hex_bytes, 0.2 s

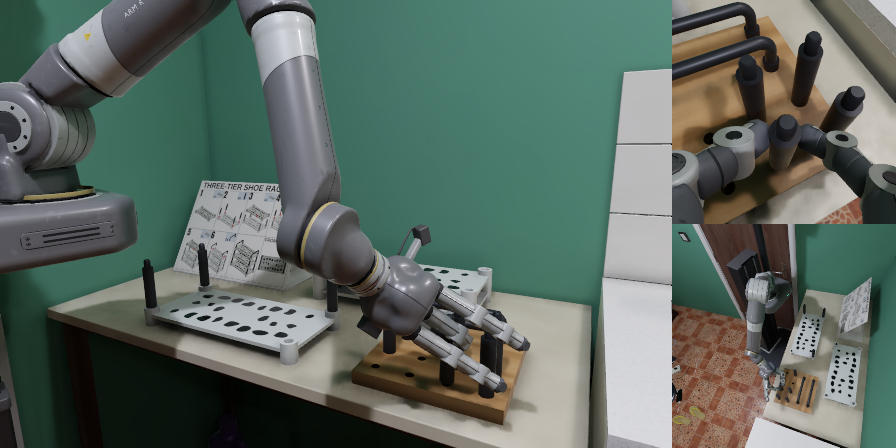R 159 299 632, 65 64 40, 52 -1 -85, 16, tips 0 -21 175, 30 112 167, 0 19 177, -30 108 170. Camera 410, 0 20 98, 100 2 0

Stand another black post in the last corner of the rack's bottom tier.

88B7FB783800800800FD78008008008007C282780080E80D80081B7F7
